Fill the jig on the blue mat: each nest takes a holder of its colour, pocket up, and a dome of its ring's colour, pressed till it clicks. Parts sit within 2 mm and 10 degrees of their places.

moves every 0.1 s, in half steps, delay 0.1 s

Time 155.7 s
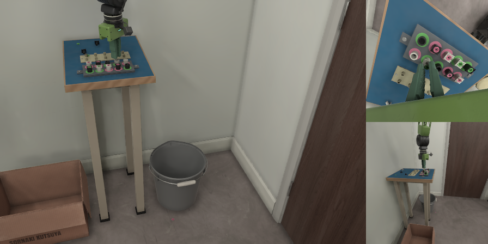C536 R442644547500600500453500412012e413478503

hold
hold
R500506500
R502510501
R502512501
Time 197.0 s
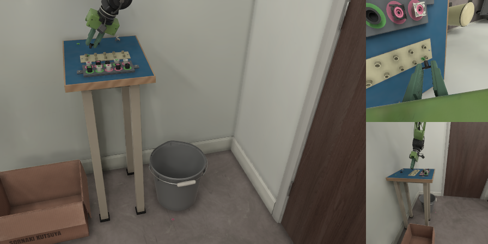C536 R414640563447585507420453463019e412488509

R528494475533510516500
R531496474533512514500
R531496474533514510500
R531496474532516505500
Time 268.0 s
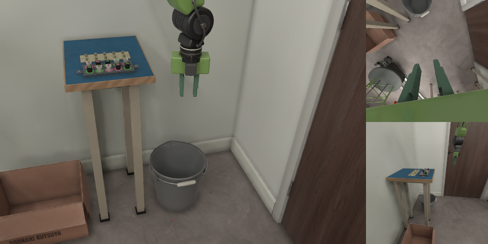C536 R509644482500600500600500506030e461480452

R500550500e504548502
R500546500e502546502
R500542500e500542500
R500538500e500540500
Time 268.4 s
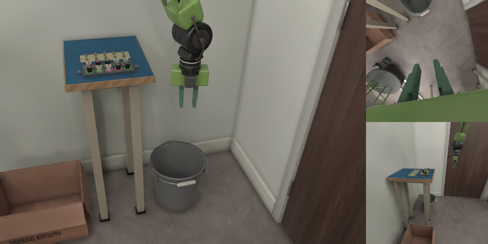C536 R509655482500600500600500506030e462490452

R500540500e500540500
R500540500e500540500
R500540500e500540500
R500538500e500538500
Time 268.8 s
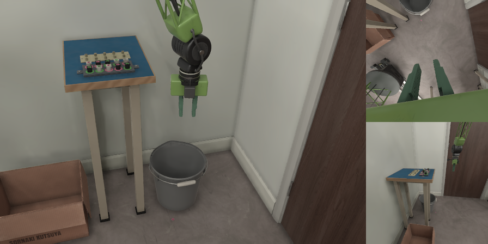C536 R509663482500600500600500506030e462499452

R500536500e500536500
R500536500e500536500
R500538500e500538500
R500538500e500538500
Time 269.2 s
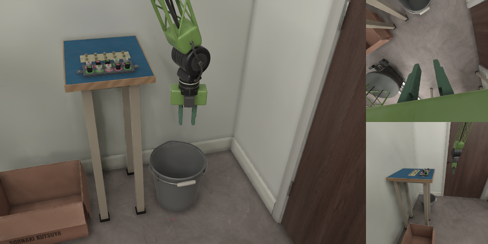C536 R509671482500600500600500506030e462507452

R500538500e500538500
R500538500e500538500
R500538500e500538500
R500538500e500538500
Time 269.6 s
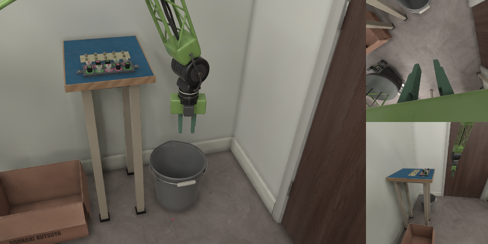C536 R509680482500600500600500506030e462516452

R500538500e500538500
R500536500e498536500
R500540500e500540500
R500540500e500540500
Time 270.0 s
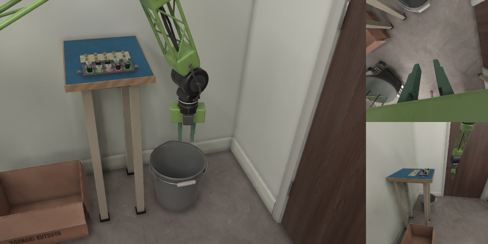C536 R509688482500600500600500506030e462524452

R500540500e500540500
R500538500e500538500
R500538500e500538500
R500538500e500538500
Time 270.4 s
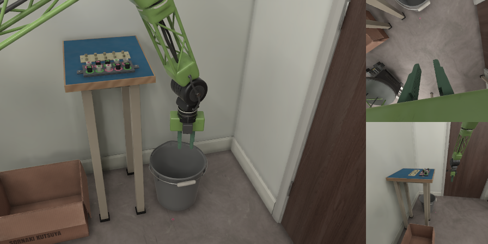C536 R509697482500600500600500506030e462533452

R500538500e500538500
R500538500e500538500
R500536500e500536500
R500536500e500536500
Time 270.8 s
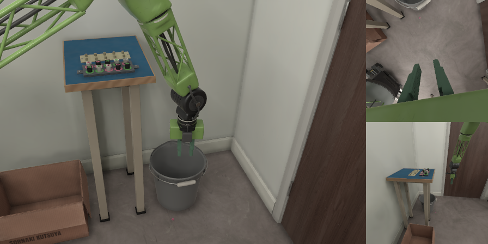C536 R509706482500600500600500506030e462541452

R500538500e500538500
R500538500e500538500
R500536500e500538500
R500536500e500538500
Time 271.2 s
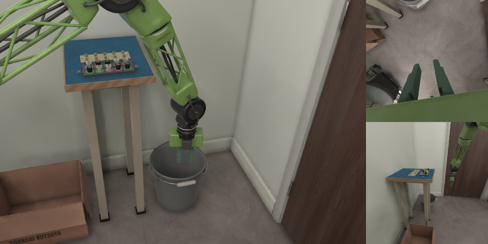C536 R509714482500600500600500506030e462550452

R500538500e500538500
R500538500e500538500
R500538500e500538500
R500538500e500538500
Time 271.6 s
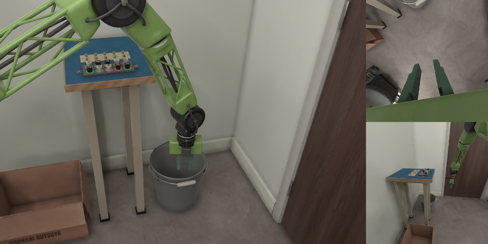C536 R509722482500600500600500506030e462558452

R500538500e500538500
R500538500e500538500
R500536500e500538500
R500534500e498534498
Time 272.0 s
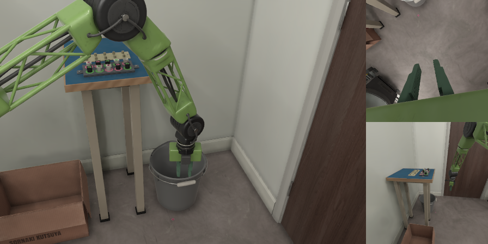C536 R509729482500600500600500506030e462566452

R500528500e496530496
R500522500e496524498
R500514500e500516500
R500508500e500508500
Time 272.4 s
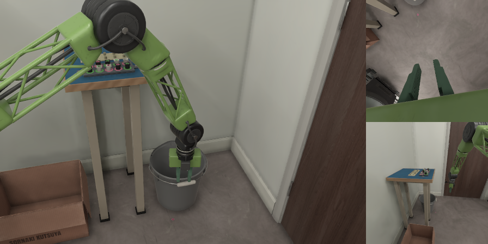C536 R509737482500600500600500506030e461573452

hold
hold
hold
R500510502502500500500
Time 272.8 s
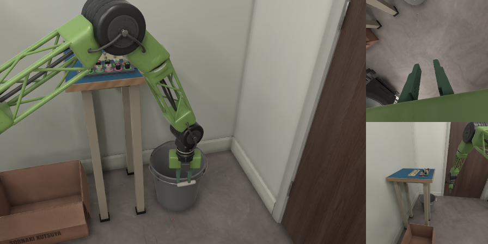C536 R509738482500600500600500506030e461574452

R500524504504500500494
R498544508506500500500
R497560514510500501500
R495580520512500501500
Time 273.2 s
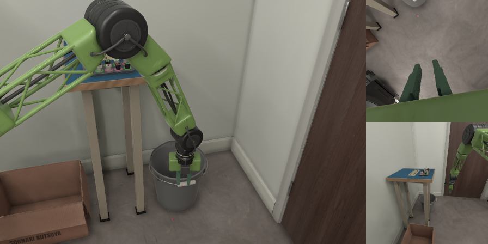C536 R509742483500600503600500506024e463578453

R493588524514500501500
R492592529516500501500
R494586528516500499500
R492584529514500499500
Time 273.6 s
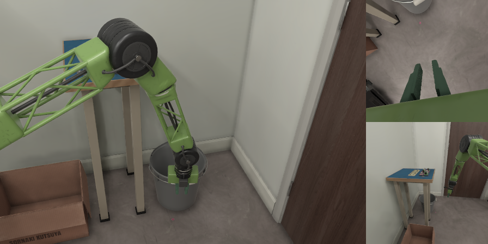C536 R508761489498599513600501506024e468593456

R492580531514502501500
R494578534514502501500
R492580537514500499500
R492582539514500499500
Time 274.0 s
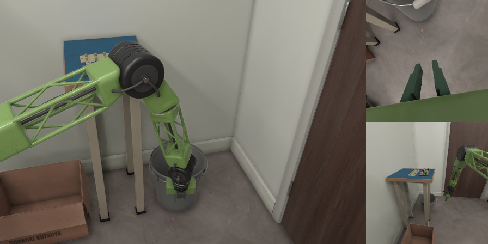C536 R506779495498597523600501505024e472609459

R492584541514500501500
R493586545516500501500
R491588547516500499500
R491586547516500499500
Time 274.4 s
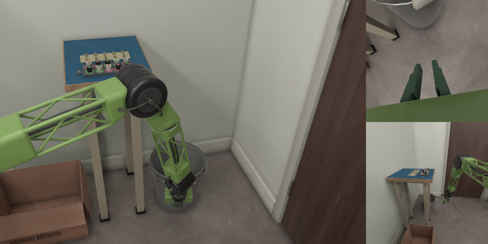C536 R504795503498595531600501505024e474628463

R493584549516500501500
R493584549514502501500
R493586547510502499500
R495586546506500500500
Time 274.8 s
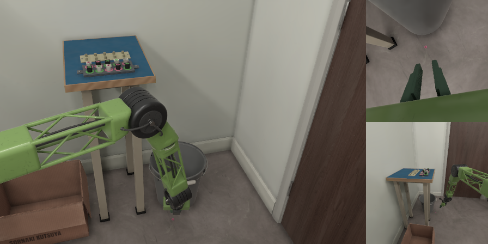C536 R503814513497591542600501505024e473650467

R495586546
R495582544
R496572536
R498556530
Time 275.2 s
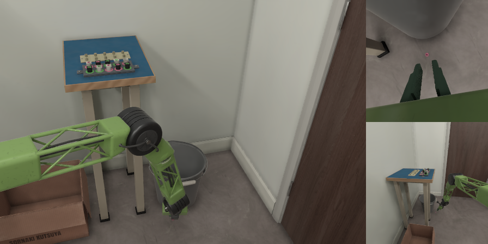C536 R501835524497589545600501505024e469671471

R499536520
R501520510
R502508506
hold
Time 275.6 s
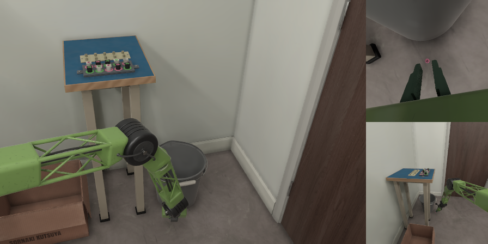C536 R501844529497589545600500505024e466681473

hold
hold
R500510502500500500496
R498518506
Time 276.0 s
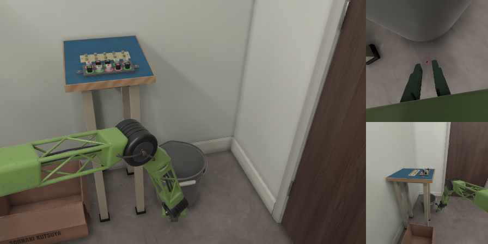C536 R501844529497589545600500505024e466682473

R499524510
R499522512
R499522510
R498518508
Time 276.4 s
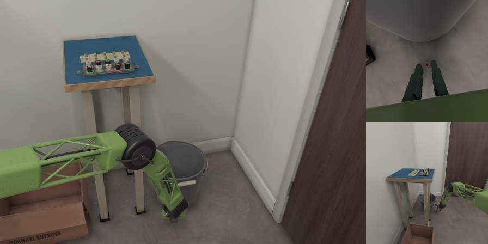C536 R500849531497589545600500505020e464687473

R498512504
R500506504
R500504502
R500504502
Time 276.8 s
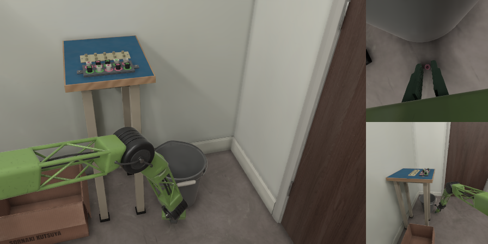C536 R500852532497589545600500505020e463691473

hold
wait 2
R500502500
R500502500500500500488
hold
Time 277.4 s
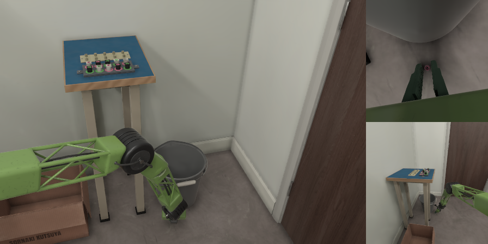C536 R500852532497589545600500505020e463691473

hold
hold
hold
R500492498
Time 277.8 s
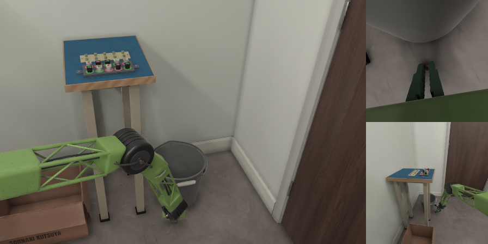C536 R500853532497589545600500505011e463692473

R500482494
R501470488
R501464484
R501466484
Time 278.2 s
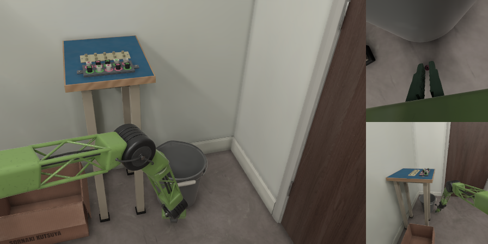C536 R500849531498589545600500505011e464687473

R501474486
R500484492
hold
R500500500
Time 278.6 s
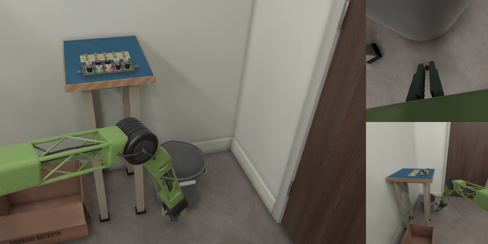C536 R500843528498589545600500505011e466680473

hold
R502498498
R502492494
R501482490
R501462480
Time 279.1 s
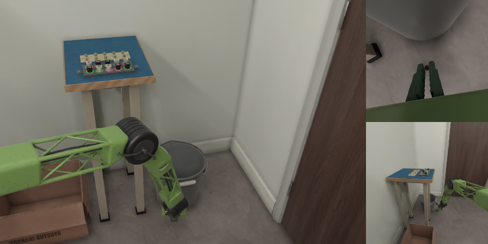C536 R500842527497589545600500505011e467679472

R502444470
R504426460
R501414454
R501404456
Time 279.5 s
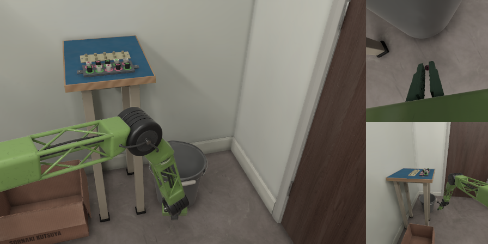C536 R501831521498589545600500505011e470666470

R502402458
R502400462
R502400464
R500398468
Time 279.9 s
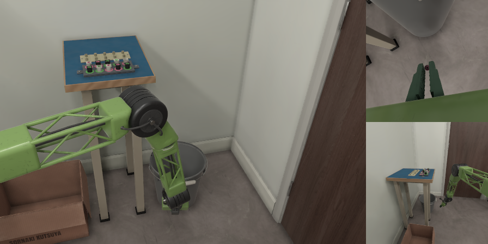C536 R502809512498589545600500505011e474643465

R498398474
R499396480
R499396482
R497394486
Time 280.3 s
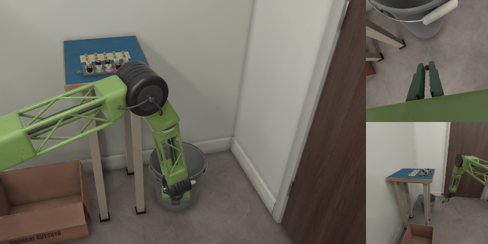C536 R502787506498589545600500505011e474620460

R498396492
R496394498
R496394500
R496394506
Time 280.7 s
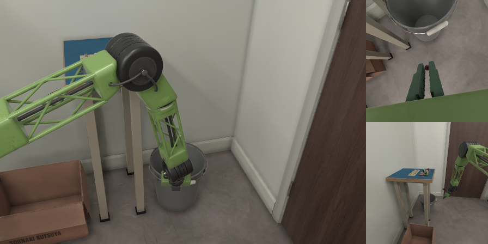C536 R501764504498589545600500505011e470598456

R494400508
R495412510
R497428510
R496452508
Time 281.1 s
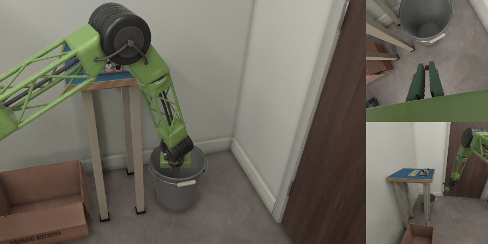C536 R500742505498589545600500505011e463579453

R498470506
R500488504
hold
hold
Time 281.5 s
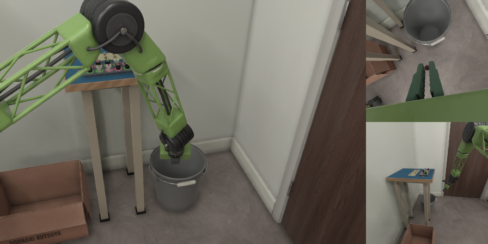C536 R500734507497589545600500505011e460573452

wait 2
R500498500
R500494500e500494500
R500488500e502488500
R500482500e502480500
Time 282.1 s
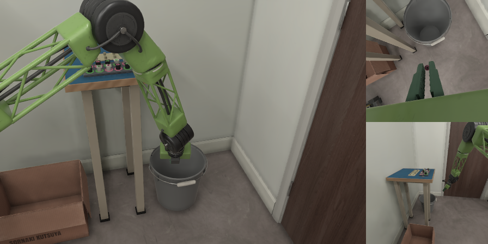C536 R500734507497589545600500505011e460572452

R500476500e500474500
R500468500e500468500
R500462500e500462500
R500456500e500458500
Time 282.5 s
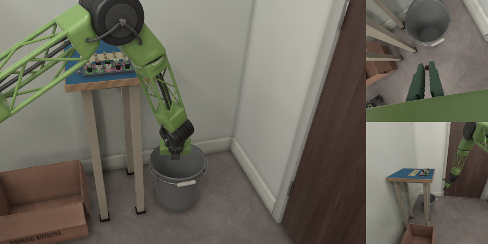C536 R500728507497589545600500505011e460567452

R500454500e498454498
R500450500e496452498
R500456500e498456498
R500462500e500462500
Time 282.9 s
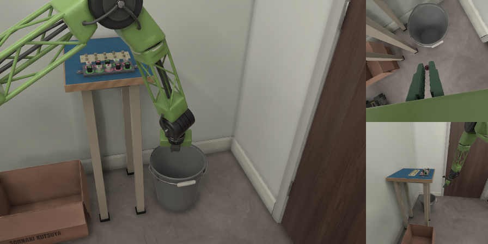C536 R500718507498589545600500505011e460557452

R500464500e502464500
R500460500e500460500
R500460500e500460500
R500462500e502462500
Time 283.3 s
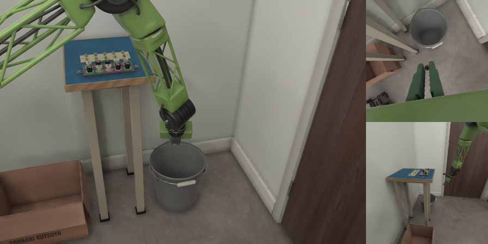C536 R500709507497589545600500505011e460548452

R500460500e502460500
R500458500e500458500
R500456500e500456498
R500460500e500458500
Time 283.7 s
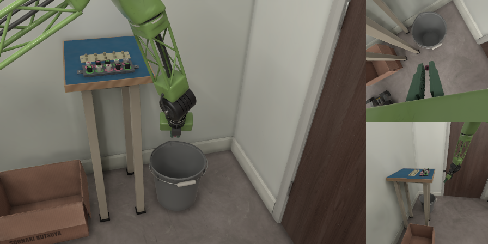C536 R500700507497589545600500505011e460539452

R500458500e500458500
R500460500e500458500
R500460500e500460500
R500462500e500462500
